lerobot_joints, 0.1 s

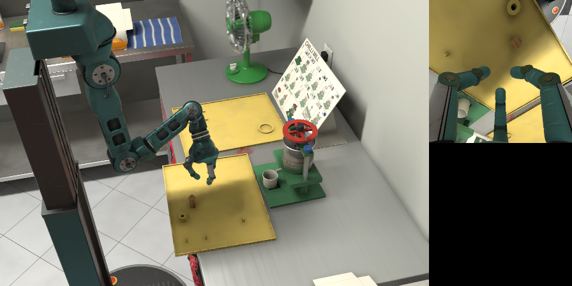R joints -14 -3 121 -43 -111 -109, 355 -6 142, 0 0 -100, -25 97 0, 37, tips 0 -27 153, 23 13 152, -23 13 152. Torso joints 839. Base. Camera 179 -1266 1356, 13 75 -64, 98 -20 -4
{"j1.pos": -13.7, "j2.pos": -2.9, "j3.pos": 120.9, "j4.pos": -43.4, "j5.pos": -110.6, "j6.pos": -109.3, "grip.pos": 25, "thumb_x.pos": 0.0, "thumb_y.pos": -27.3, "thumb_z.pos": 152.7, "index_x.pos": 22.9, "index_y.pos": 13.2, "index_z.pos": 152.4, "middle_x.pos": -23.1, "middle_y.pos": 13.3, "middle_z.pos": 152.2, "t1.pos": 839.2, "forward.pos": 0.0, "left.pos": 0.0, "turn_left.pos": 0.0}

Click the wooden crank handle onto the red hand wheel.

{"j1.pos": -16.0, "j2.pos": -10.2, "j3.pos": 121.3, "j4.pos": -42.8, "j5.pos": -109.8, "j6.pos": -99.4, "grip.pos": 25, "thumb_x.pos": 0.0, "thumb_y.pos": -27.4, "thumb_z.pos": 152.7, "index_x.pos": 23.1, "index_y.pos": 13.4, "index_z.pos": 152.3, "middle_x.pos": -23.3, "middle_y.pos": 13.5, "middle_z.pos": 152.1, "t1.pos": 839.2, "forward.pos": 0.0, "left.pos": 0.0, "turn_left.pos": 0.0}
